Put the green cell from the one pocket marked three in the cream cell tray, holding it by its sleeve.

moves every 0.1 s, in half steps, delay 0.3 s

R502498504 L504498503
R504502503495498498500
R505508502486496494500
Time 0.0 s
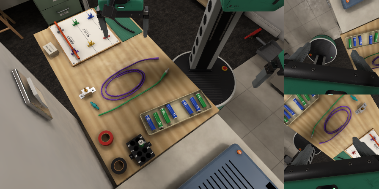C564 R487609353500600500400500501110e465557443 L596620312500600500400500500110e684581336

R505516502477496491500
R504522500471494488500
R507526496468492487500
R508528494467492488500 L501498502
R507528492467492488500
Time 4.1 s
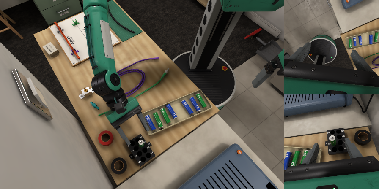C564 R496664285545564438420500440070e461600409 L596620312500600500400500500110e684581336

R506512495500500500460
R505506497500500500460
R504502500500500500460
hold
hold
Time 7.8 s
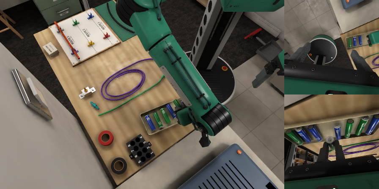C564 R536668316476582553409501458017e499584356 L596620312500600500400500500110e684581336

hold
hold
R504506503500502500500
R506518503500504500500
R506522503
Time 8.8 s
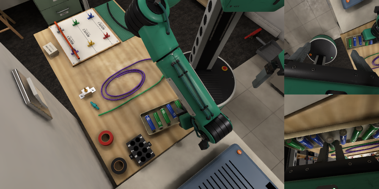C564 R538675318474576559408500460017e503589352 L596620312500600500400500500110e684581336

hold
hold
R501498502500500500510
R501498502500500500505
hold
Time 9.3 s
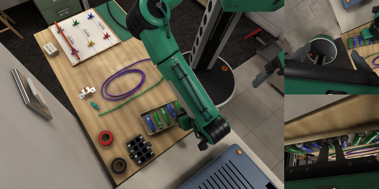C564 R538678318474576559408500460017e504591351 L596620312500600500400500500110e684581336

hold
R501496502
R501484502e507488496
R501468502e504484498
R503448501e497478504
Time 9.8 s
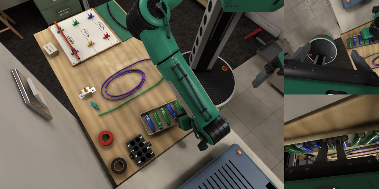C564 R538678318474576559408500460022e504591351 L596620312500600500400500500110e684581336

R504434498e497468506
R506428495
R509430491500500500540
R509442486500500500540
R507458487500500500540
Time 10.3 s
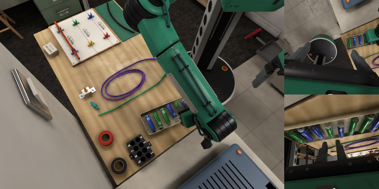C564 R538666317474577559408500460022e503585353 L596620312500600500400500500110e684581336

R505476493500500500540
R503490501501500502538
R502498504
R503498501500500500500
hold
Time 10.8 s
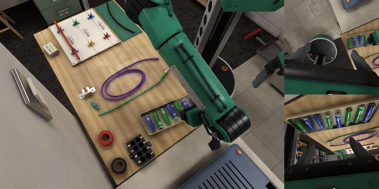C564 R539654314474577559408500460103e503579353 L596620312500600500400500500110e684581336

R502498504
hold
hold
hold
hold
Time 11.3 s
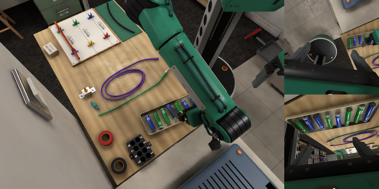C564 R539654314474577559408500460110e504579353 L596620312500600500400500500110e684581336

hold
hold
hold
hold
hold
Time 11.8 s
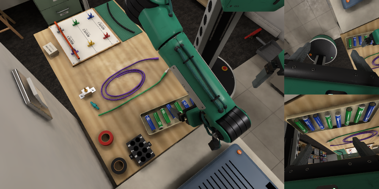C564 R539654314474577559408500460110e504579353 L596620312500600500400500500110e684581336

hold
hold
hold
hold
hold
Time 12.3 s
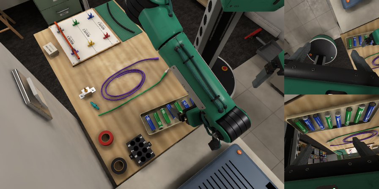C564 R539654314474577559408500460110e504579353 L596620312500600500400500500110e684581336

done
